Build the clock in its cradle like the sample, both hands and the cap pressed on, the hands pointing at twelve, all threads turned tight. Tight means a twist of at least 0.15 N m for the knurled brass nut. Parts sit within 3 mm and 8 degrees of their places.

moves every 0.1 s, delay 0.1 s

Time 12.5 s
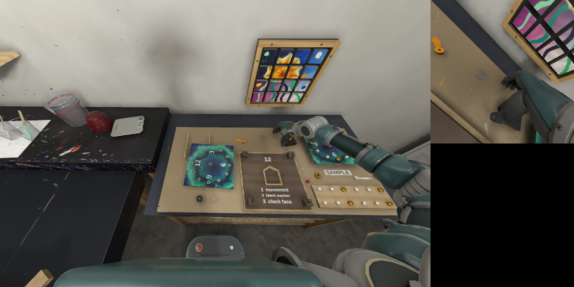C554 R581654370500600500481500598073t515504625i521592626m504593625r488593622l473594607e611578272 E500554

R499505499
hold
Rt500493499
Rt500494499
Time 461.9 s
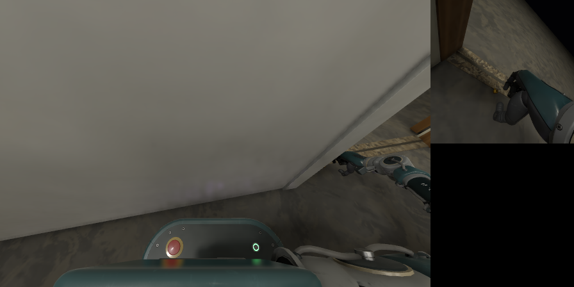C554 R646665334500600500486500599019t517523606i517571608m506544574r490540566l478539560e620578246 E500554

R499500501
hold
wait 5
R500498500
hold
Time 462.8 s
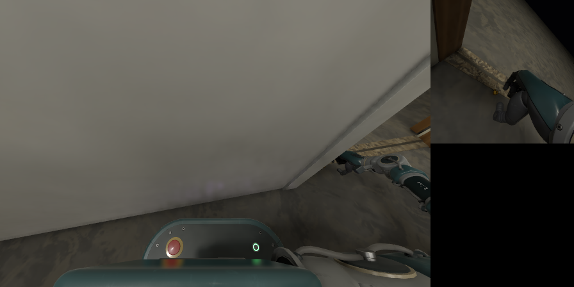C554 R646666335500600500486500599019t517523606i517571608m506544574r490540566l478539560e619579246 E500554

hold
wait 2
R499498501501500500500
R498497504503500501500
R497495508505501501500
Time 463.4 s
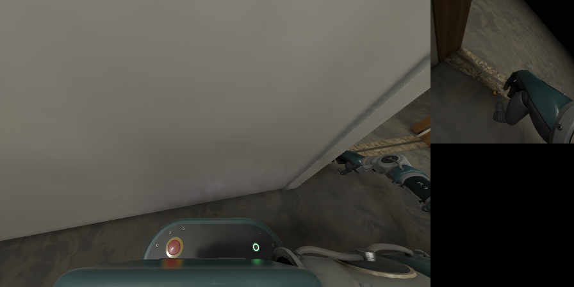C554 R646665335499600502486498599019t517523606i517571608m506544574r490540566l478539560e619579246 E500554

R496493512507503502500e499500500
R495490515509505502500e501497502
R496488517511506502500e501497500
R497486518512508503500e501499500
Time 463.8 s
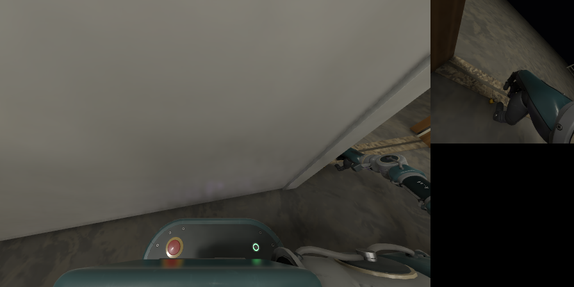C554 R644662341497599512491488599019t517523606i517571608m506544574r490540566l478539560e620578246 E500554

R500486518512510503500e500499499
R503486517512512503500e500499500
R506489513511514503500e500498499
R509491509509517503500e501498499
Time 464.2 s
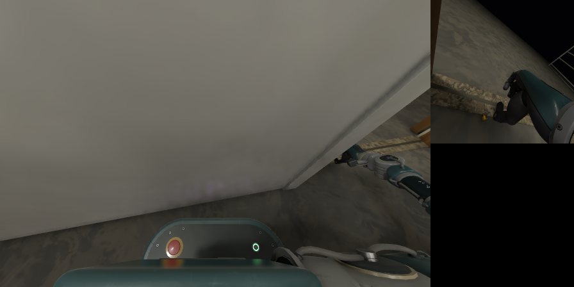C554 R645657349496595530509470595019t517523606i517571608m506544574r490540566l478539560e620576246 E500554

R511495504505518503500e501497499
R512500498502519503500e501497499
R512505493500520504500
R511510487496520504500
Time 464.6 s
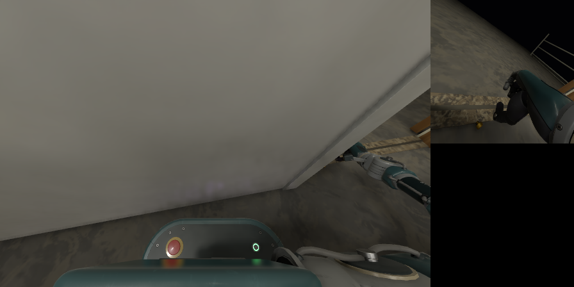C554 R650657349501594534535468588019t517523606i517571608m506544574r490540566l478539560e621574245 E500554

R509513483494519505500e501497500
R506514479492517505500e501498498
R501519475490515506500e500500496
R499516476489514506500e501498500
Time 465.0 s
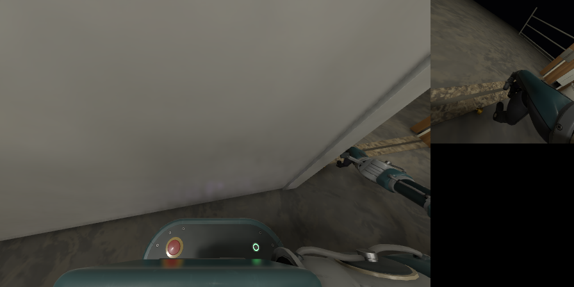C554 R653663340501597524558480579019t517523606i517571608m506544574r490540566l478539560e621573244 E500554

R497515477489512506500e500498499
R495513479490509505500e500498499
R495511481492507505500
R495508486494505504500
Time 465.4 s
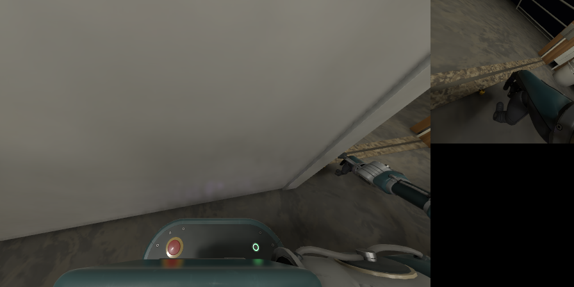C554 R652669332497599511569494572019t517523606i517571608m506544574r490540566l478539560e621572244 E500554

R496504492496503502500
R498501496498501501500
hold
hold
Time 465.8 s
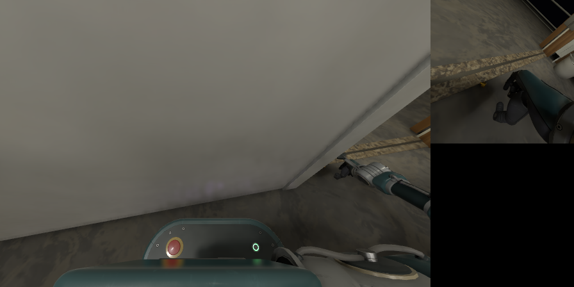C554 R650671329494600506572500570019t517523606i517571608m506544574r490540566l478539560e622571244 E500554

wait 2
R499500503
R498501505
R498501506
R498501505
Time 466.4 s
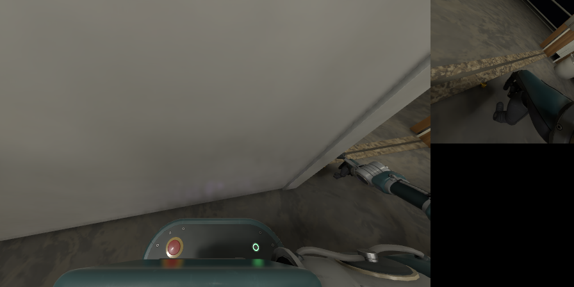C554 R650671330494600506572500570019t517523606i517571608m506544574r490540566l478539560e621572245 E500554

R498501505
R498501505
R499500506
R499501506
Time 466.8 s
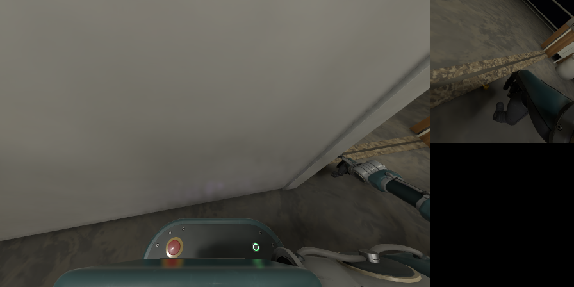C554 R649672332494600506572500570019t517523606i517571608m506544574r490540566l478539560e621574246 E500554

R498501505
R498501505
R498500505
R498501505
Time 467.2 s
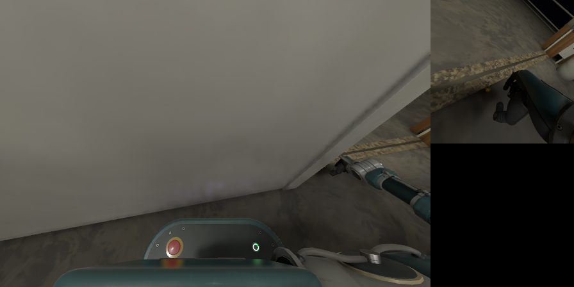C554 R649673335494600506572500570019t517523606i517571608m506544574r490540566l478539560e620577247 E500554

R498501505
R498501506
R499500506
R499501506
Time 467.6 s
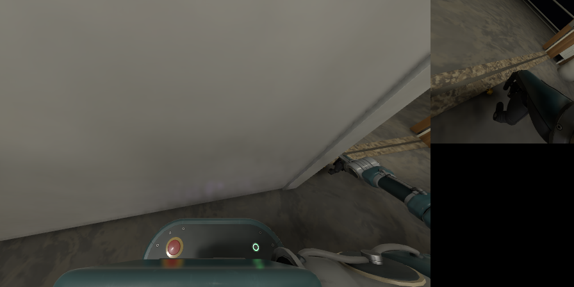C554 R648674337494600506572500570019t517523606i517571608m506544574r490540566l478539560e619579249 E500554

R499501505
R497501505
R498500505
R498501505
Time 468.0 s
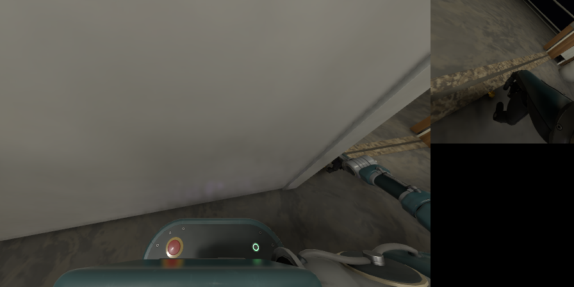C554 R647674339494600506572500570019t517523606i517571608m506544574r490540566l478539560e618580250 E500554

R499502505
R499503505
R498503505
R498502505
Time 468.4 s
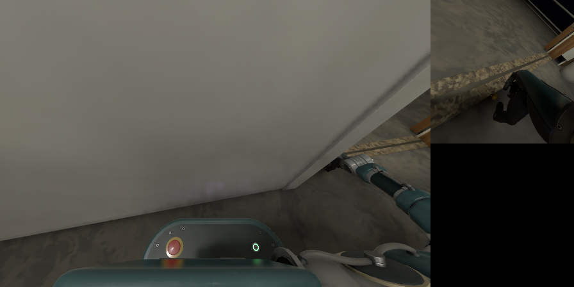C554 R647676341494600506572500570019t517523606i517571608m506544574r490540566l478539560e617583252 E500554

R499502505
R499502504
R499504502
R500504501
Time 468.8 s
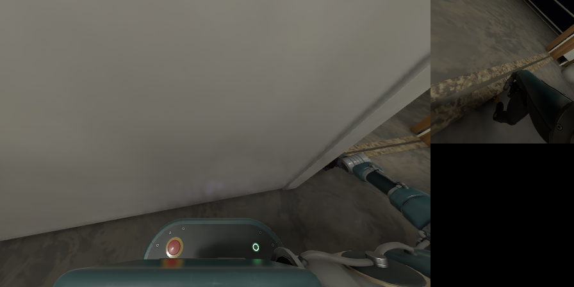C554 R646677343494600506571500570019t517523606i517571608m506544574r490540566l478539560e616585253 E500554

R499505500
R499503500
hold
hold
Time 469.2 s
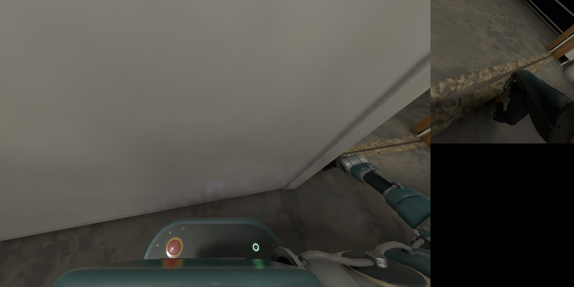C554 R646679343493600506571500570019t517523606i517571608m506544574r490540566l478539560e615586254 E500554

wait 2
R500500499
R501502499500501499500
R501504498500502499500
R500505499
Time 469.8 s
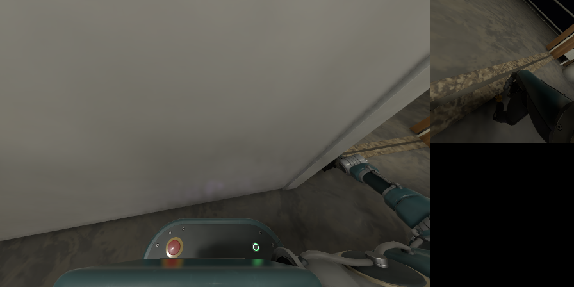C554 R647680343494600506572500569019t517523606i517571608m506544574r490540566l478539560e615587254 E500554

R499505499
R499505500
R500505500
R500505500
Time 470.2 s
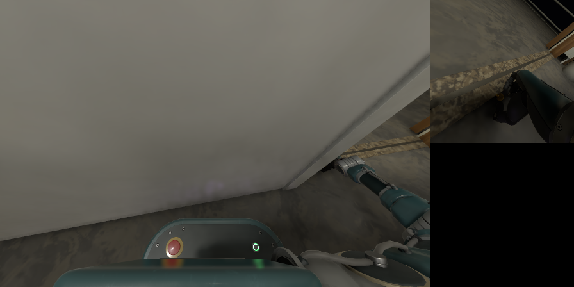C554 R647682343494600506573500569019t517523606i517571608m506544574r490540566l478539560e614589255 E500554

R500504500
R500503500
R500502500
R499502500
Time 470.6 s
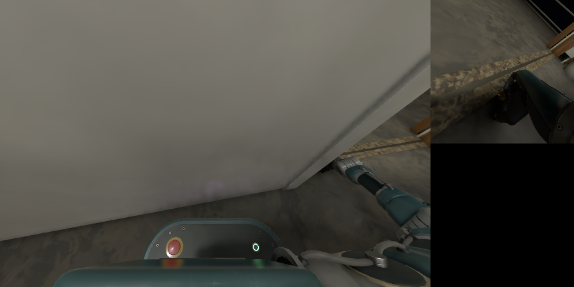C554 R647684343495600506573500569019t517523606i517571607m506544574r490540566l478539560e613590255 E500554

R499502500
R500499500
R499498499i500500501
hold
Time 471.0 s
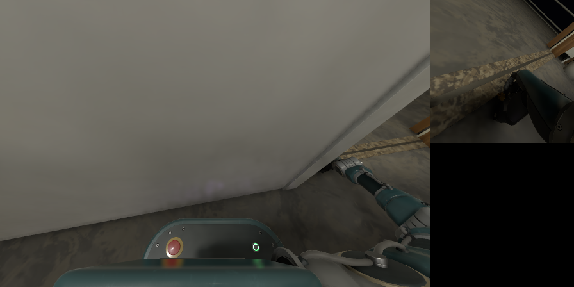C554 R647684343495600506573500569019t517523606i517571607m506544574r490540566l478539560e613590255 E500554

hold
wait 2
R499500500500500501500t500502500i500498500
Rt500505500i500495500
hold
